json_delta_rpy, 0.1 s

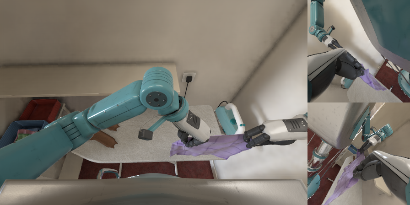R 223 -291 1293, 2 25 -97, 10 96 25, 0, tips 15 41 125, 22 49 125, 4 48 126. L 227 -104 1292, 0 0 -100, 29 96 0, 0, tips 15 -41 124, 21 -49 125, 6 -48 126. Base. Head 0 54. Camera 84 0 1698, 58 0 -81, 0 -100 0

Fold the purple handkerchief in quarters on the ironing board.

{"right": {"position": {"x": 0.0, "y": 0.1, "z": -1.0}}}
